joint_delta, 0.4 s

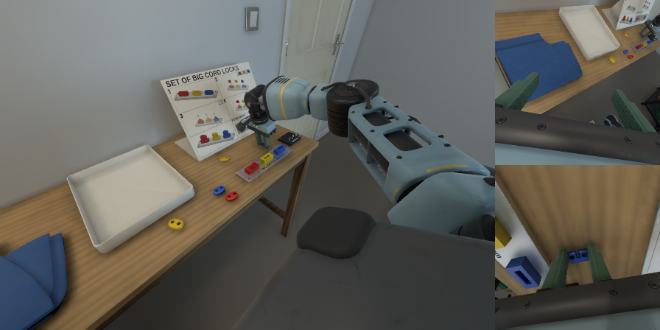R joints 129 51 -115 53 -87 77 -88, 609 -571 794, 0 -21 -98, 100 -1 0, 30. L joints 82 62 2 118 -77 96 12, 455 322 1089, 48 -59 -65, -65 -74 19, 110. Torso joints 315. Base. Head -46 40. Camera 202 -61 1225, 53 -55 -64, -72 -70 0

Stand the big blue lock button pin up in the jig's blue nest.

R461510588504444531503470 L498500501501500499499500
